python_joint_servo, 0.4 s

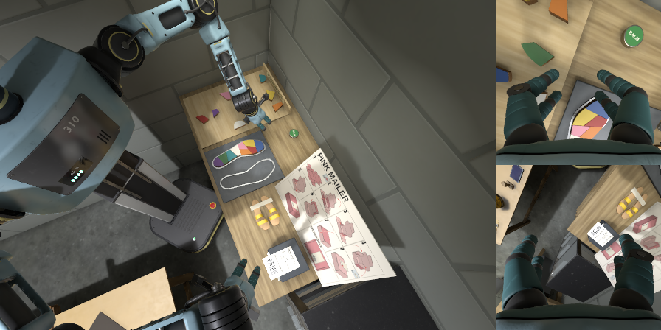R joints 77 23 -70 75 -106 101 138, 551 -112 358, 0 0 -100, 0 100 0, 112, tips 19 -66 131, 19 66 131, -19 66 131, -19 -66 131. L joints 39 82 -92 103 37 -46 -146, 323 489 86, 16 30 -94, 94 -34 5, 52, tips 19 34 131, 19 -35 131, -19 -34 131, -19 35 131. Torso joints 915. Base. Camera 561 -11 975, -20 30 -93, 89 45 -5
right.servo_j([1.336, 0.400, -1.221, 1.302, -1.851, 1.755, 2.408])
right.gripper.move(0.112)
right.move_thumb(0.019, -0.066, 0.131)
right.move_index(0.019, 0.066, 0.131)
right.move_middle(-0.019, 0.066, 0.131)
right.move_ring(-0.019, -0.066, 0.131)
left.servo_j([0.678, 1.432, -1.610, 1.794, 0.640, -0.807, -2.555])
left.gripper.move(0.052)
left.move_thumb(0.019, 0.034, 0.131)
left.move_index(0.019, -0.035, 0.131)
left.move_middle(-0.019, -0.034, 0.131)
left.move_ring(-0.019, 0.035, 0.131)
torso.move(0.915)
base.move(0.000, 0.000, 0.000)

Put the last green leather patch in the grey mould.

right.servo_j([1.336, 0.401, -1.221, 1.301, -1.852, 1.754, 2.407])
left.servo_j([0.638, 1.432, -1.572, 1.522, 1.068, -0.855, -2.300])
left.gripper.move(0.040)
left.move_thumb(0.019, 0.029, 0.130)
left.move_index(0.019, -0.028, 0.131)
left.move_middle(-0.019, -0.028, 0.130)
left.move_ring(-0.019, 0.028, 0.130)
base.move(0.000, 0.000, -0.001)
